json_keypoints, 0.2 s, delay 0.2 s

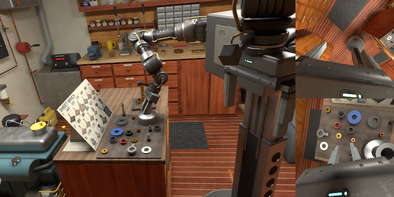R 421 -320 168, 49 -7 -87, -12 -99 1, 32. L 467 429 543, 0 0 -100, 0 -100 0, 110. Base. Camera 772 694 771, -31 -84 -44, -92 39 -9
{"right": {"points": [361.7, -311.9, 272.5, 423.8, -294.3, 168.1, 417.4, -345.7, 168.5]}, "left": {"points": [466.5, 428.8, 662.7, 466.5, 363.8, 542.7, 466.5, 493.8, 542.7]}, "base": [0.0, 0.0, 0.000]}

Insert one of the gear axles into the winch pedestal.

{"right": {"points": [376.2, -268.4, 221.5, 429.4, -235.8, 115.8, 436.1, -287.1, 116.0]}, "left": {"points": [466.4, 428.4, 662.8, 466.4, 363.5, 542.8, 466.4, 493.5, 542.8]}}
